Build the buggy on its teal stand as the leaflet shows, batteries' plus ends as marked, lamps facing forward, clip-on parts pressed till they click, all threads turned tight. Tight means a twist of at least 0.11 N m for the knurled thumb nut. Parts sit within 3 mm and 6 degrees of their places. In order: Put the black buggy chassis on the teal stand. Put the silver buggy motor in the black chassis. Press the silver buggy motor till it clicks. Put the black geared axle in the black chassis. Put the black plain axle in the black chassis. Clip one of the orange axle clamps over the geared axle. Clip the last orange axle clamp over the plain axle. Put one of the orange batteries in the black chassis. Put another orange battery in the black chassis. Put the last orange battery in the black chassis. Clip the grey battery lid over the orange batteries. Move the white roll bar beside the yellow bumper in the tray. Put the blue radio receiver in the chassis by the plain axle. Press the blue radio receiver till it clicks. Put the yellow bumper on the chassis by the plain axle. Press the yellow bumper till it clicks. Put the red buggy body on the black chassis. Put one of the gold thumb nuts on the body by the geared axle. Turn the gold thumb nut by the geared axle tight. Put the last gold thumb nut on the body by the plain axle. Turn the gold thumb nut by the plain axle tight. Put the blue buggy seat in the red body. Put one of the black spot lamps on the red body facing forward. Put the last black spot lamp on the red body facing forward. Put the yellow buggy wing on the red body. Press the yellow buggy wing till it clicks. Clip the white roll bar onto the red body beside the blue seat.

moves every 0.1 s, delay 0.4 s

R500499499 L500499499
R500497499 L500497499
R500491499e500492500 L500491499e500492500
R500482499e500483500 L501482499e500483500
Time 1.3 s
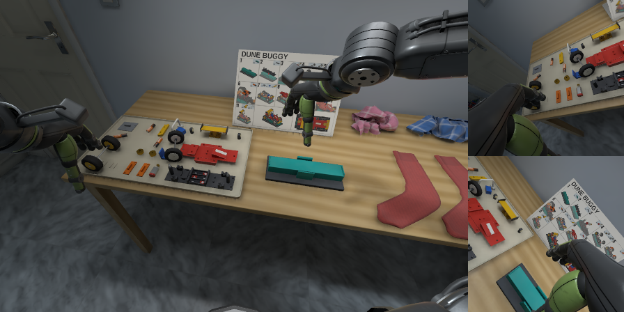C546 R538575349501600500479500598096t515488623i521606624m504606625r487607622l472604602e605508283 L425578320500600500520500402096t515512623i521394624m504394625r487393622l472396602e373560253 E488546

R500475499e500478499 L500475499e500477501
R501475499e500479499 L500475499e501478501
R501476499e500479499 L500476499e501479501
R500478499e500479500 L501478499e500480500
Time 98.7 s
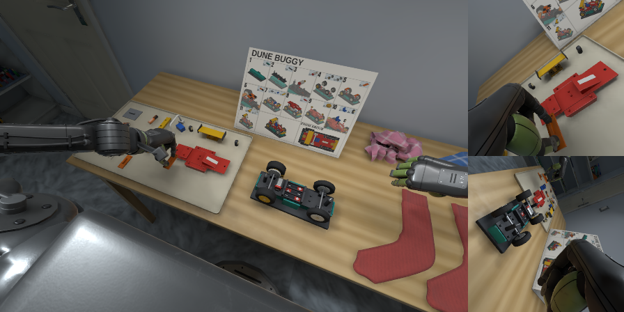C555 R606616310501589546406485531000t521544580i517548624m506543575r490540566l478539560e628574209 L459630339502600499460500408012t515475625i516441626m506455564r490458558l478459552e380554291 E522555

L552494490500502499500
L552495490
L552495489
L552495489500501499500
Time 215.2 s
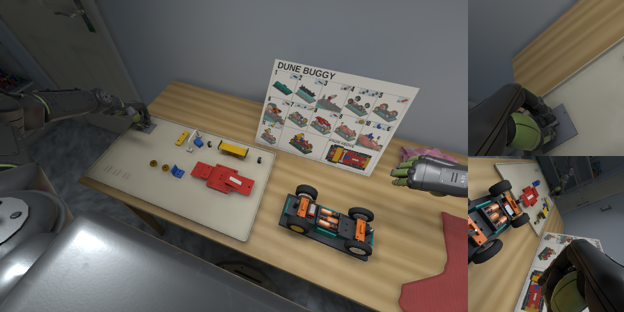C555 R606615310501589546406485531000t521544580i517548624m506543575r490540566l478539560e628574209 L410651395500600500463500407002t515461625i524444625m507444625r490460564l479461557e394562310 E522555

L501477498
L500483499
Lr499499498l500499499
hold
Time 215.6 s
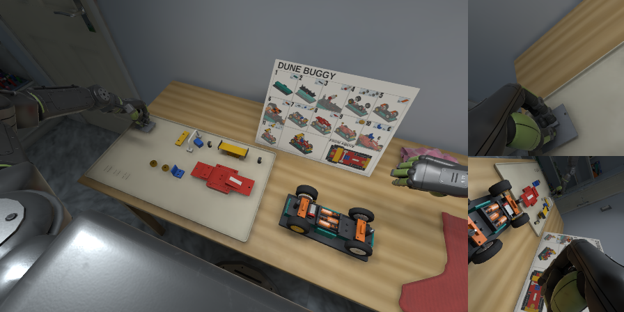C555 R606615310501589546406485531000t521544580i517548624m506543575r490540566l478539560e628573209 L410645395500600500463500407002t515462625i524445626m507444625r490460561l479461554e392558308 E522555

hold
L514496491e497492498
L528493482r500498499l500499499e493486493
L539491475e491487490
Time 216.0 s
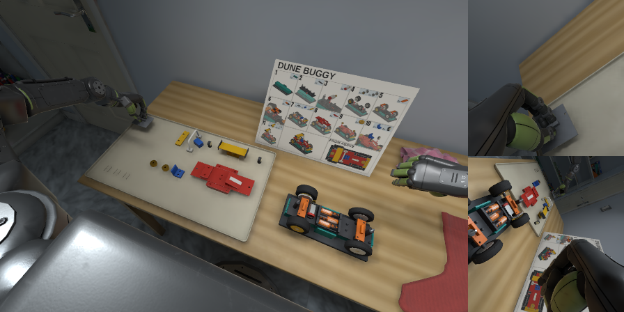C555 R606616310501589546406485531000t521544580i517548624m506543575r490540566l478539560e628573209 L410641395500600500463500407002t515461625i524444626m507444625r490459558l478460553e391557307 E522555

L545491471
L548491470500501499500
L547492470
L547492471
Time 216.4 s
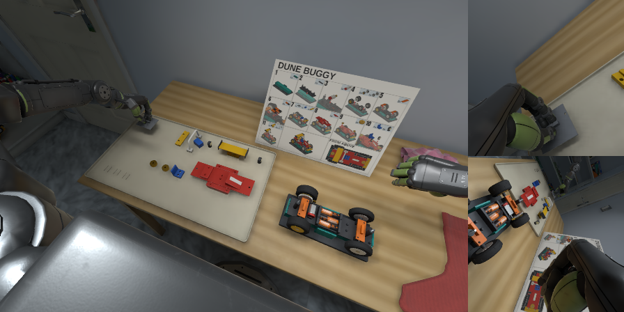C555 R606615310501589546406485531000t521544580i517548624m506543575r490540566l478539560e628573209 L420639388500600500463500407002t515461625i524444626m507444625r490458557l478459552e388553304 E522555

L547493471
L547493470501500500500
L547493470
L548493470
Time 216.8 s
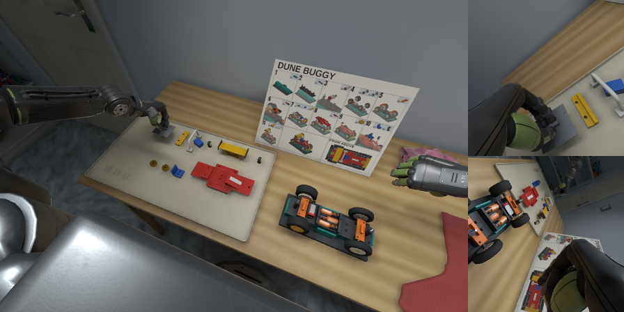C555 R606616310501589546406485531000t521544580i517548624m506543575r490540566l478539560e628574209 L440636376500600500462500408002t515461625i524444626m507444625r490457557l478458552e386552302 E522555

L547493470
L547494470e520500523
L547494470500501500500
L547493470
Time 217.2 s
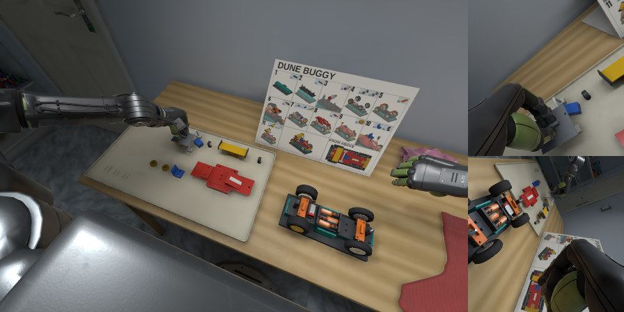C555 R606616310501589546406485531000t521544580i517548624m506543575r490540566l478539560e628574209 L460633363500600501462501408002t515461625i524444626m507444625r490457557l478458552e389553306 E522555

L547494470
L547494470e540505529
L547494470500501499500e545503528
L546494470
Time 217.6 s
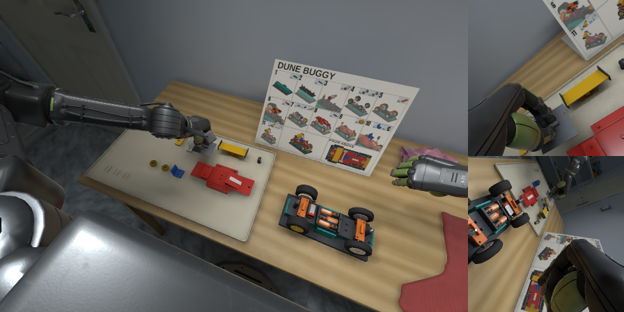C555 R605616310501589546406485531000t521544580i517548624m506543575r490540566l478539560e628573209 L480631350500600501461501408002t515461625i524444626m507444625r490457557l478458552e399554316 E522555

L546495470
L546495470
L546495470e560506515
L546495470
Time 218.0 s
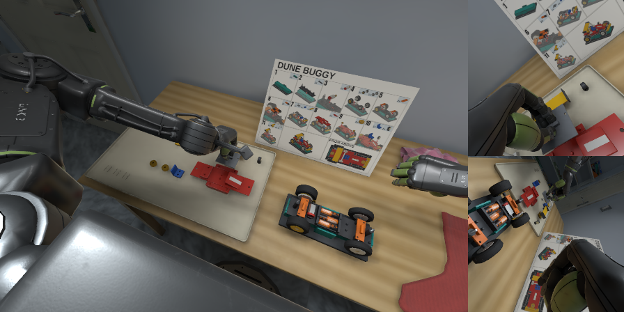C555 R605615310501589546406485531000t521544580i517548624m506543575r490540566l478539560e628573209 L501628338501600502460502408002t515461625i524444626m507444625r490457557l478458552e418556328 E522555

L547495470501501500500
L546496470e561508499
L546495470e560507494
L546495471e557506490
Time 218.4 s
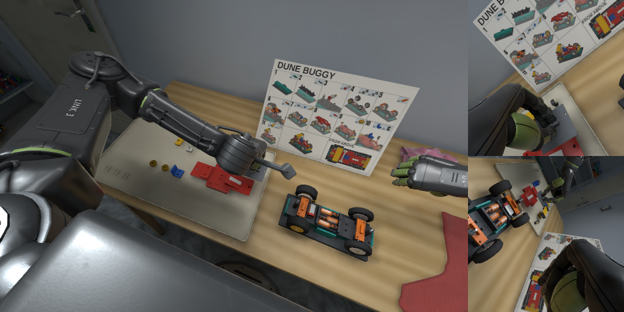C555 R605615310501589546406485531000t521544580i517548624m506543575r490540566l478539560e628573209 L523626323500600502460502408002t515461625i524444626m507444625r490457557l478458552e443560334 E522555

L546496471e556506485
L545498470e552506482
L545498470500501499500e548514477
L540499474501501500500e539524475
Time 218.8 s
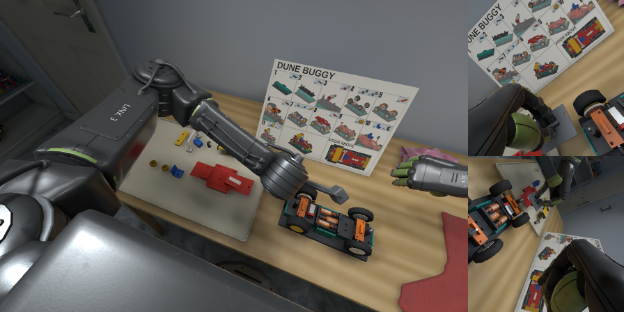C555 R605616310501589546406485531000t521544580i517548624m506543575r490540566l478539560e628573209 L543625311500600502460502409002t515461625i524444626m507444625r490457557l478458552e468563332 E522555

L533502478e530528475
L522507485e518528479
L512510491e508524485
L504508496e502515492
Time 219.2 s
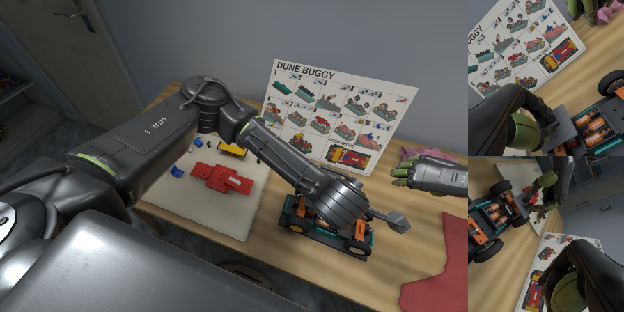C555 R605616310501589546406485531000t521544580i517548624m506543575r490540566l478539560e627573209 L560625300500600503459502409002t515461625i524444626m507444625r490457557l478458552e488569323 E522555

hold
hold
hold
hold
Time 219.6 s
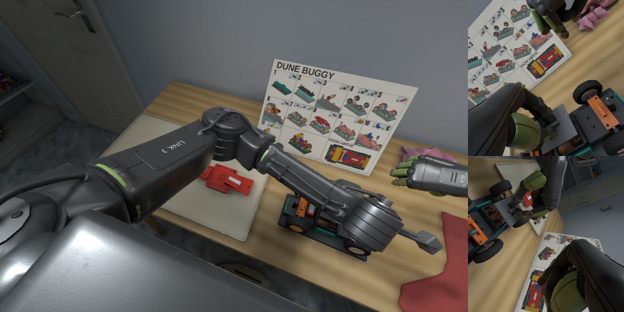C555 R605616310501589546406485531000t521544580i517548624m506543575r490540566l478539560e627573209 L567628296500600503459502409002t515461625i524444626m507444625r490457557l478458552e493579316 E522555

hold
L498499500
hold
L498499500
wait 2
L496498498499500498500
L494498497497500497500e492509501
L495502498e492514499
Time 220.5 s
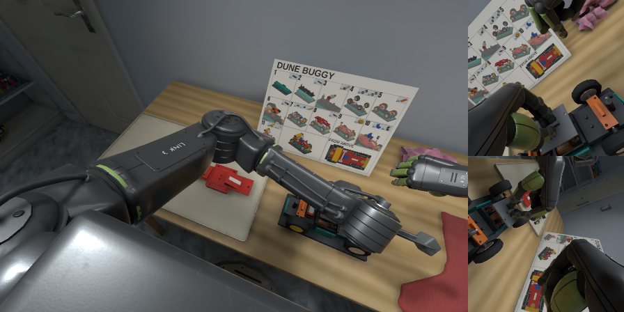C555 R605616310501589546406485531000t521544580i517548624m506543575r490540566l478539560e627573209 L567628296500600503459503409002t515461625i524444626m507444625r490457557l478458552e493579316 E522555

L497508499e495514496
L499510500e497513495
L499510500e497512495
L498510500e497512495
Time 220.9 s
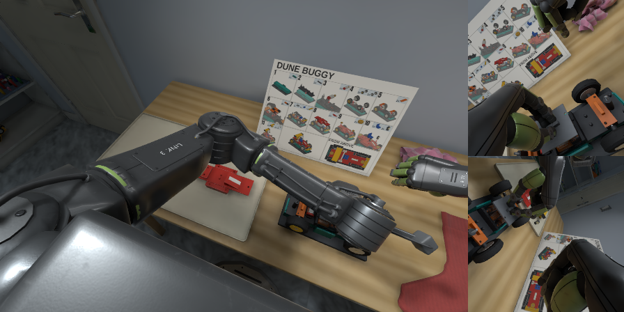C555 R605616310501589546406485531000t521544580i517548624m506543575r490540566l478539560e627573209 L566629295503600500459501409002t515461625i524444626m507444625r490457557l478458552e490582317 E522555

L498508499e497511495
L499504499e499507496
hold
hold
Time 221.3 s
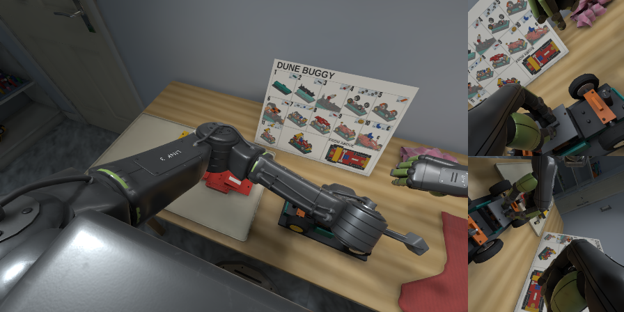C555 R605616310501589546406485531000t521544580i517548624m506543575r490540566l478539560e627573209 L566633295503600500459501409002t515461625i524444626m507444625r490457557l478458552e489587315 E522555

hold
L499500500
hold
L499501500
L499502499499500499500
L498503499
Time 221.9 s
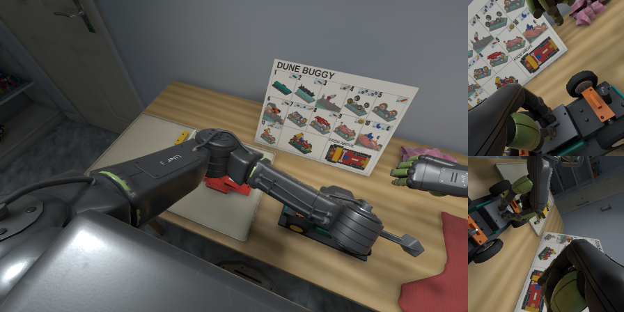C555 R605616310501589546406485531000t521544580i517548624m506543575r490540566l478539560e627573209 L566635295503600500459501409002t515461625i524444626m507444625r490457557l478458552e488589314 E522555

L498502500
hold
hold
L499504500
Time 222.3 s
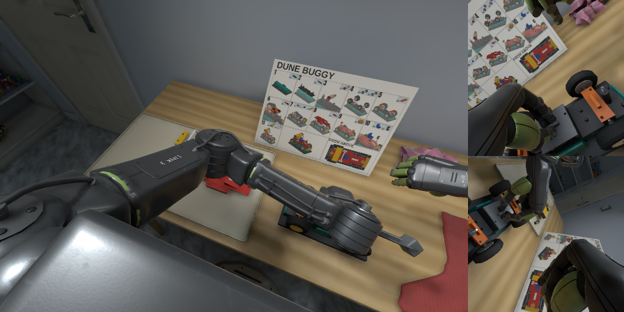C555 R605616310501589546406485531000t521544580i517548624m506543575r490540566l478539560e627573209 L566636295503600499459501409002t515461625i524445626m507444625r490457557l478458552e487590314 E522555

L498506500
L498509500
L498511500500501500500e496510496
hold
hold
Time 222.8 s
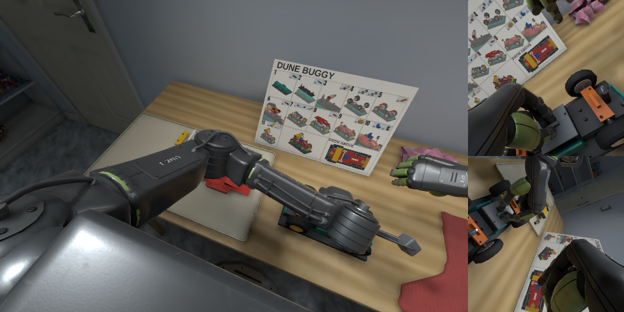C555 R605616310501589546406485531000t521544580i517548624m506543575r490540566l478539560e628574210 L566636295504600499459501409002t515462625i523445626m507445625r490457557l478458552e488590314 E522555

L498511501
hold
hold
L497512501500499501500
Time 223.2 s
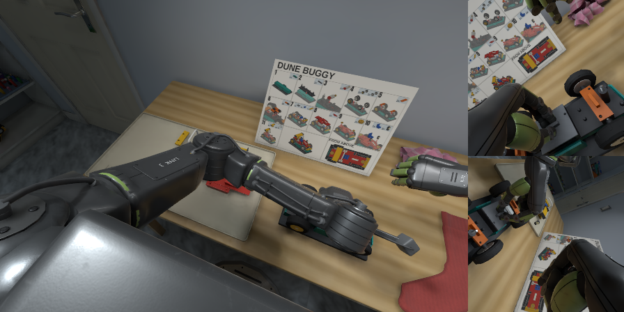C555 R605615310501589546406485531000t521544580i517548624m506543575r490540566l478539560e628574210 L567636295505600499458501409002t515462624i523445626m507445625r490457557l478458552e487592314 E522555

L497514501
L497516502
L497517502
L497518502
L497517502
L497513502
L497508501
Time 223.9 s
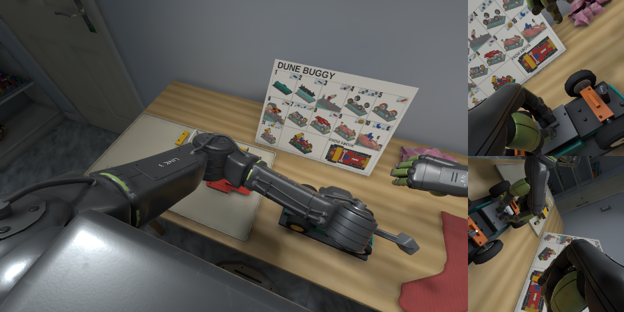C555 R606615310501589546406485531000t521544580i517548624m506543575r490540566l478539560e628574210 L567636296506600499458501409002t515462624i523445626m507445625r490457557l478458552e487592314 E522555

L498504501
L498500500
L498497500
L498495500
L498495500
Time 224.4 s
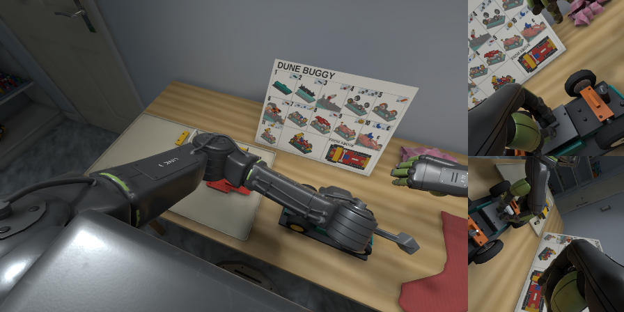C555 R605615310501589546406485531000t521544580i517548624m506543575r490540566l478539560e628574210 L566636295504600498458500409002t515462624i523445626m507445625r490457557l478458552e487592313 E522555

hold
hold
hold
hold
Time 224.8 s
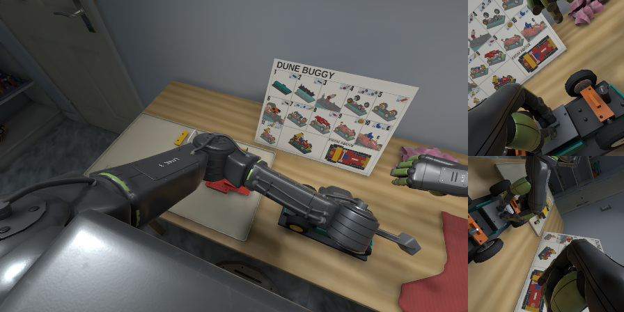C555 R605615310501589546406485531000t521544580i517548624m506543575r490540566l478539560e627573209 L566636295504600499459500409002t515462625i523445626m507445625r490457557l478458552e486592313 E522555

L499499499
L499501499t500493498i500503499m499503499
Lt500498500i500501500m500501500
Lt500501500i500499500m500499500
Lt500503500i500497500m500497500
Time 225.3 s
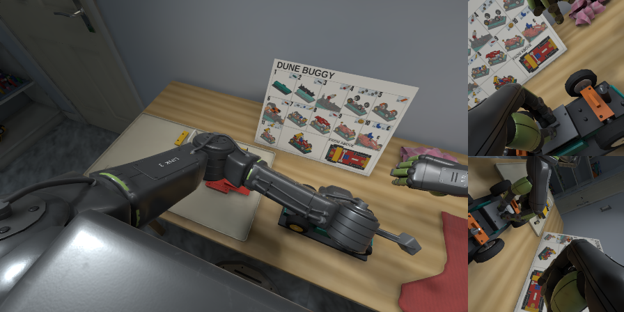C555 R605615310501589546406485531000t521544580i517548624m506543575r490540566l478539560e627573209 L566635295504600499459501409002t515462625i523445626m507445625r490457557l478458552e486592313 E522555

Lt500505500i500495500m500495500
Lt500505500i500494500m500495500r500500502l500500502
Lt500503500i500496500r500503504l501502505
Lr500503504l500501504
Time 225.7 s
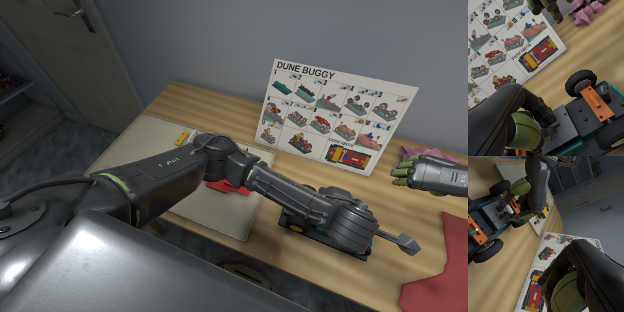C555 R605615310501589546406485531000t521544580i517548624m506543575r490540566l478539560e627573209 L566636295504600499459501409004t515463625i524444626m507444626r490457557l478458552e487592313 E522555

Lr500501502
Lr500500502l500500502
Lr500500502
hold
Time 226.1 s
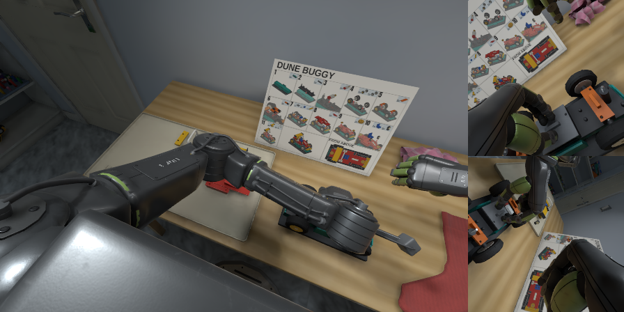C555 R605615310501589546406485531000t521544580i517548624m506543575r490540566l478539560e627573209 L566636295504600499459501409015t515468625i524438626m507439626r490459560l478460555e487592313 E522555

Li500501500r500500502l500500501
Lr500500502
L499497500r500500502l501500501
L499493500r500500502
L499489500
L499486499l500501501
L499484499
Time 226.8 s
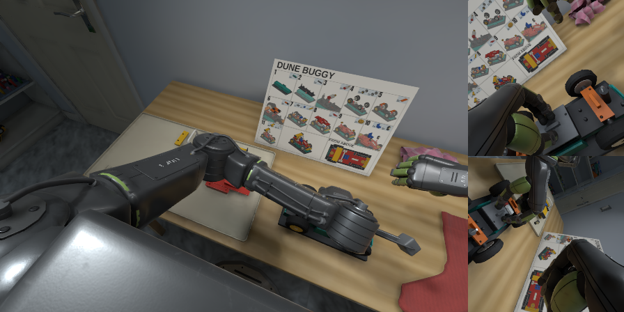C555 R605615310501589546406485531000t521544580i517548624m506543575r490540566l478539560e627573209 L566636295504600499459501409014t515468625i524439626m507438626r490460564l478460558e487592313 E522555

L499488499
L498495500
hold
hold
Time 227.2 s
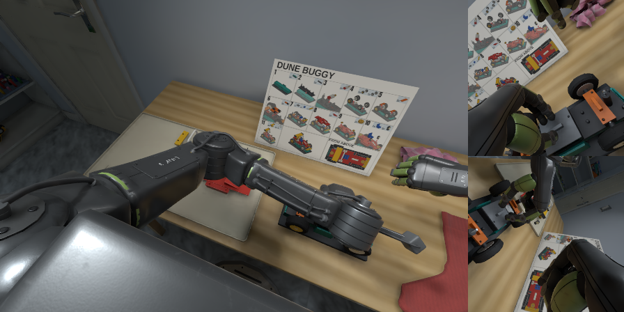C555 R605615310501589546406485531000t521544580i517548624m506543575r490540566l478539560e627573209 L566631295504600499459501409014t515468625i524439626m507438626r490460566l479460559e487590314 E522555

L489496507499496500500t500502500i500498500m500498500e495497505
L478493515499491501500e487497509
L467493523498486501500e479500511
L461495528498483501500e473501513
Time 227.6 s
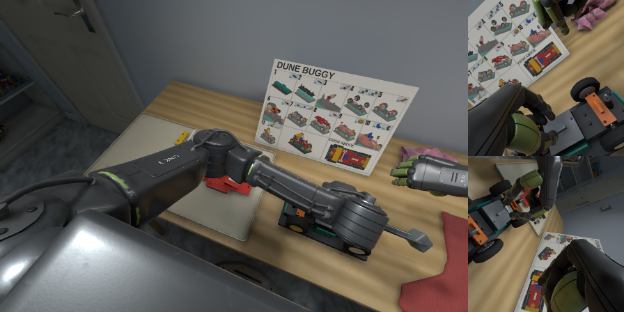C555 R605615310501589546406485531000t521544580i517548624m506543575r490540566l478539560e627573209 L565629295504600499459500409014t515468625i524439626m507438626r490460566l478461559e487590314 E522555

L458497530498482501500e472491518
L458497530498482501500e472478523
L458497531498482501500e471471524
L458497531497482501500e470469521
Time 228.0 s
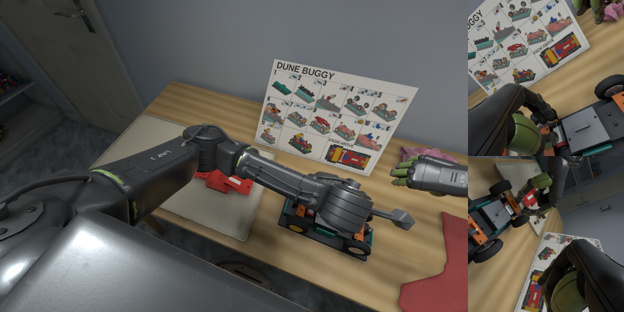C555 R605616310501589546406485531000t521544580i517548624m506543575r490540566l478539560e627573209 L553628304503600497476498403018t515470625i524437626m507437626r490460566l478461559e478590319 E522555

L458497530497482501500e469468518
L458497530497482501500e468465516
L457498530497482500500e467467512
L457497530498482500500e464478507
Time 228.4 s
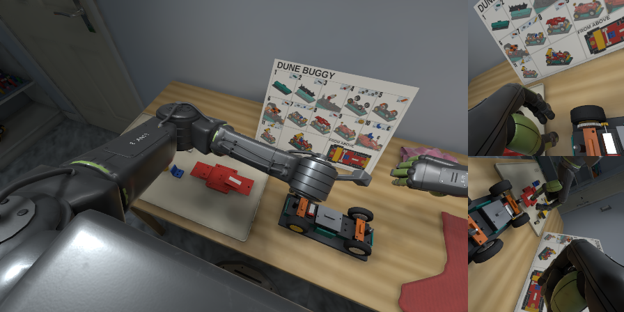C555 R605615310501589546406485531000t521544580i517548624m506543575r490540566l478539560e628573209 L536627318503600494503494400018t515470625i524437626m507437626r490460566l478461559e465579328 E522555

L457498530498482500500e463489502
L458498530497482500500
L458498531497482500500
L457499530498482500500
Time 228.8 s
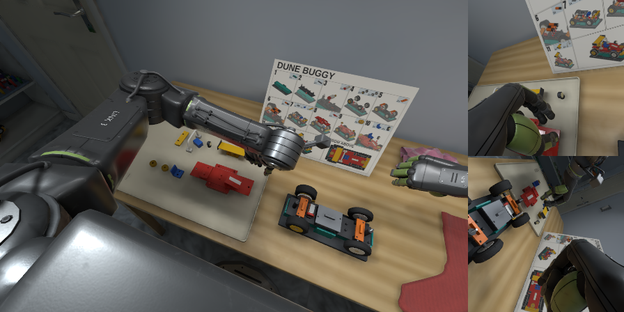C555 R605616310501589546406485531000t521544580i517548624m506543575r490540566l478539560e628573209 L518626331505600492530490405018t515470625i524437626m507436626r490460566l478461559e450566333 E522555

L457499530498482500500
L458499530498482499500e470494493
L458499530498482499500
L457499530498482499500
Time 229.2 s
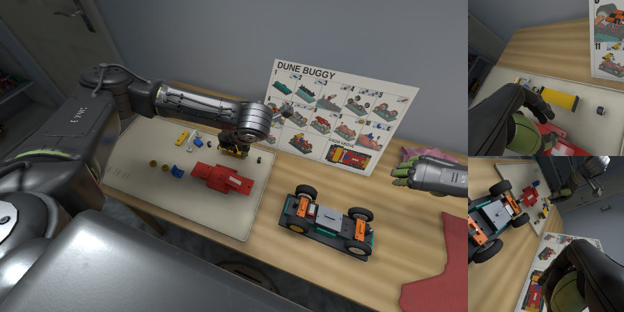C555 R605615310501589546406485531000t521544580i517548624m506543575r490540566l478539560e628573209 L498626346509599489557486419018t515470625i524437626m507436626r490460566l478461559e434565332 E522555

L457499530498482499500
L457499529499482499500
L459499528499482499500
L462501526499484498500e489497495
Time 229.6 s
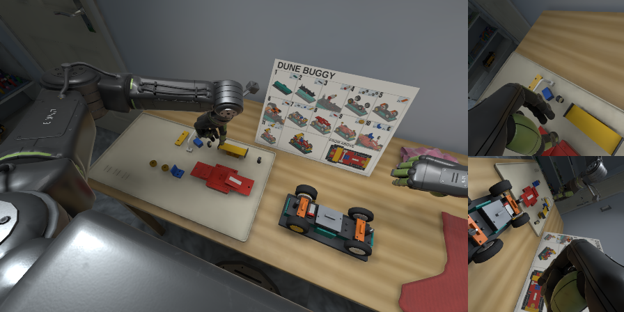C555 R605615310501589546406485531000t521544580i517548624m506543575r490540566l478539560e628573209 L483626357513599488574483435018t515470625i524437626m507436626r490460566l478461559e421563328 E522555

L472505519500488499500e493496497
L482507512500492499500e498500499
L491505505500496500500
hold
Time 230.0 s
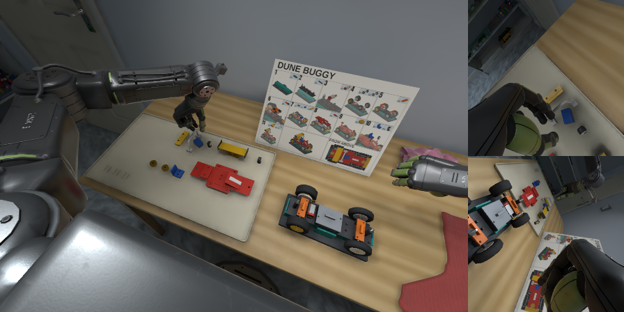C555 R605615310501589546406485531000t521544580i517548624m506543575r490540566l478539560e628573209 L466626370518598490588479457018t515470625i524437626m507436626r490460566l478461559e414562325 E522555

hold
hold
hold
hold
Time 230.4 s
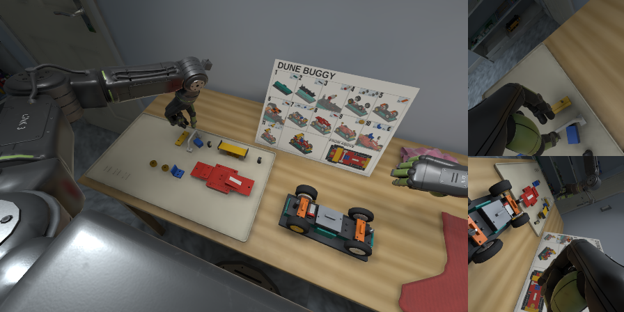C555 R605616310501589546406485531000t521544580i517548624m506543575r490540566l478539560e628573209 L461629373519598491591479463018t515470625i524437626m507436626r490460566l478461559e413562324 E522555

hold
L501499499
hold
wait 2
L499507499500499499500
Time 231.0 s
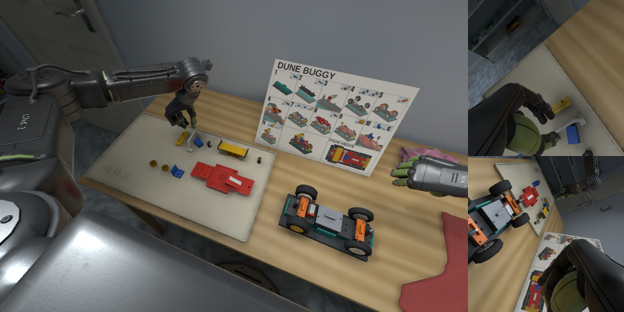C555 R605616310501589546406485531000t521544580i517548624m506543575r490540566l478539560e628573209 L462628373519598491591479463018t515470625i524437626m507436626r490460566l478461559e413562325 E522555

L499516498500498499500
L499520497
L500519497500499500500
L499515498
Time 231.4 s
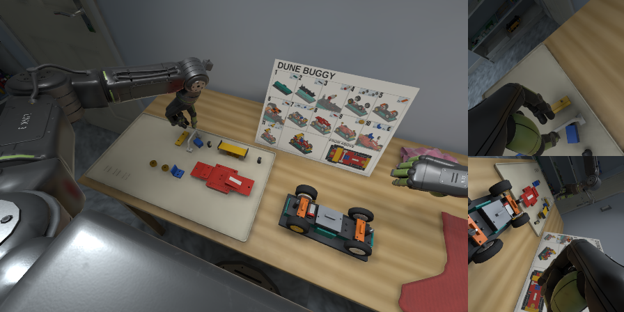C555 R605616310501589546406485531000t521544580i517548624m506543575r490540566l478539560e628573209 L462631373520598491591479464018t515470625i524437626m507436626r490460566l478461559e413562325 E522555

L500510499
L500508499
L499507499
L499504499
